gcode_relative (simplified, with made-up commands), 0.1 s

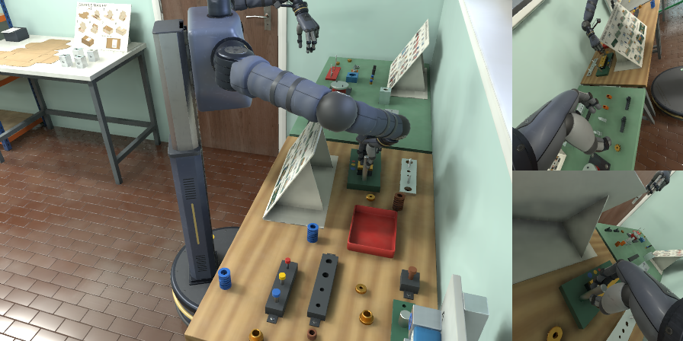R 486 -221 893, 0 4 -100, -15 99 4, 7, tips 15 36 124, 24 59 125, 6 57 125, -10 43 56, -22 42 51. L 418 400 1093, 0 0 -100, -33 94 0, 57, tips 15 -11 124, 24 -82 125, 6 -83 126, -10 -40 66, -21 -40 59. Base. Camera -6 -1329 1672, 9 82 -56, 99 -13 -4

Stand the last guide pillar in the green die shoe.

T1 G91 G1 X-0.4 Y0.3 Z-3.9 A0.0 B0.0 C0.0 S0.0
T1 M100 (thumb) 0.4 -3.9 1.9
T1 M100 (index) 0.5 1.9 0.8
T1 M100 (middle) 0.2 1.7 0.9
T2 G91 G1 X0.0 Y0.0 Z0.0 A0.0 B0.0 C0.0 S56.4
